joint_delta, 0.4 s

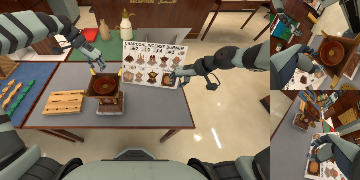R joints 164 11 -15 122 -34 -27 -59, 427 -193 269, 0 -1 -100, 50 86 -1, 26, tips 13 20 104, 20 58 105, 6 58 105, -8 34 55. L joints 137 28 27 79 8 -74 -109, 509 185 293, 1 0 -100, 31 95 0, 36, tips 13 -15 105, 20 -64 105, 5 -64 105, -8 -34 55. Torso joints 696. Base. Head 0 55. Camera 124 -1 658, 57 0 -82, 0 -100 0

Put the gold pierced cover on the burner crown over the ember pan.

R501500500501500500500501t500500500i500500500m500500500r500500500 L417548532397565671685504t500502500i500498500m500499500r500500499 B500500500 E499500
